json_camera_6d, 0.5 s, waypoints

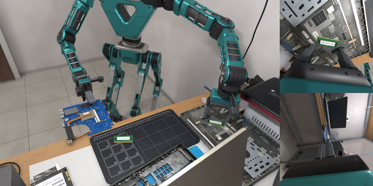R -208 41 845, 47 58 -66, 7 -77 -63, 4. L 310 94 781, -2 73 69, -97 -18 16, 78. Camera 1319, 4 -79 -62
{"right": {"position": [-0.208, 0.041, 0.845], "rotation": [0.880, -0.249, 0.405, 0.071, -0.774, -0.630], "gripper": 0.004}, "left": {"position": [0.310, 0.094, 0.781], "rotation": [-0.243, 0.661, -0.710, -0.970, -0.182, 0.163], "gripper": 0.078}}

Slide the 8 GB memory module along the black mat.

{"right": {"position": [-0.208, 0.041, 0.845], "rotation": [0.880, -0.245, 0.407, 0.078, -0.772, -0.631], "gripper": 0.000}, "left": {"position": [0.273, 0.077, 0.756], "rotation": [-0.210, 0.598, -0.773, -0.977, -0.156, 0.145], "gripper": 0.079}}
